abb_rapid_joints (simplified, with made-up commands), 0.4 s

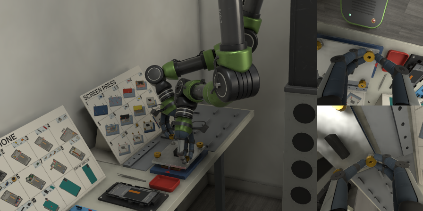R joints -27 9 68 30 -104 49, 390 -4 883, -1 -1 -100, 93 -37 0, 17, tips 0 -17 145, 12 17 146, -12 17 146. L joints -40 -14 90 -27 -106 -43, 277 120 869, 0 0 -100, -13 99 0, 17, tips 0 17 145, 12 -17 146, -12 -16 146. Torso joints 843. Base. Camera -354 1346 1599, 47 -80 -36, -87 -48 -8
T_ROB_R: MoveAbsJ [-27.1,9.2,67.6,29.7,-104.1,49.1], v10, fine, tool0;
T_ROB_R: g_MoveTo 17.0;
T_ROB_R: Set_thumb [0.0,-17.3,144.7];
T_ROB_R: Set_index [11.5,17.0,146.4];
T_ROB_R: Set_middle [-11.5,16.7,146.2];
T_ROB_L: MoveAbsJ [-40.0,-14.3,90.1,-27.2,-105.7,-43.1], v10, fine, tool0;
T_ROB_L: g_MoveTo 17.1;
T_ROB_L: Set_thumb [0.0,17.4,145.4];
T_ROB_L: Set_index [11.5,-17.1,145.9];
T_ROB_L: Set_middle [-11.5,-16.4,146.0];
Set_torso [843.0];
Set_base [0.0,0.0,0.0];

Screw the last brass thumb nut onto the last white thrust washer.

T_ROB_R: MoveAbsJ [-26.9,9.4,67.0,29.8,-103.5,48.4], v10, fine, tool0;
T_ROB_R: g_MoveTo 2.6;
T_ROB_R: Set_thumb [0.0,-9.9,142.3];
T_ROB_R: Set_index [11.5,9.3,143.6];
T_ROB_R: Set_middle [-11.5,11.0,144.5];
T_ROB_L: MoveAbsJ [-39.9,-14.2,89.9,-27.2,-105.6,-43.1], v10, fine, tool0;
T_ROB_L: g_MoveTo 2.6;
T_ROB_L: Set_thumb [0.0,9.3,142.5];
T_ROB_L: Set_index [11.5,-10.9,144.0];
T_ROB_L: Set_middle [-11.5,-9.1,143.5];
Set_base [-0.1,0.0,0.0];
